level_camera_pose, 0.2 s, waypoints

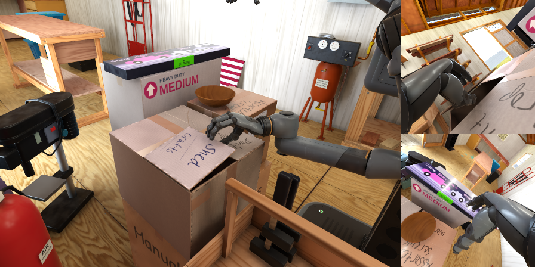R 158 36 1057, 0 100 0, -73 0 68, 96, tips 17 -13 122, 29 106 124, 6 107 125, -18 107 121. L 56 398 662, -76 63 -15, 62 78 10, 35, tips 16 -21 123, 26 -73 125, 6 -73 125, -15 -73 121. Camera 1200, 1 50 86, 100 -2 0
R540509514500600500427500568096t500500500i500500500m500500500r500500500 L514599416424563485562578510035t500500500i500500500m500500500r500500500

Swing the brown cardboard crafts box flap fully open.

R539509514 L511601415424563485562578510035
